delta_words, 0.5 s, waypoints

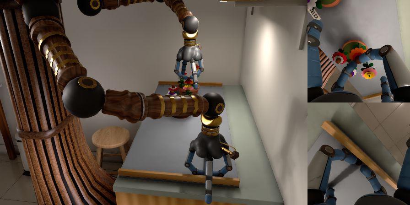R 174 655 785, -2 100 -6, -99 -1 16, 21, tips 0 -21 160, 144 0 159, 0 19 159, -140 0 163. L 171 474 1348, 0 100 0, 99 0 16, 10, tips 0 14 162, 119 0 176, 4 -16 162, -119 0 175. Base. Camera 1511, -1 41 91, 100 3 0

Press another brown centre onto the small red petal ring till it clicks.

R left 1 down 2 tipaway 0 open 5t500497503i503500498m500504505r494500495 L down 12 near 1 close 10t500481482i497500501m495530473r503500501 B500500500
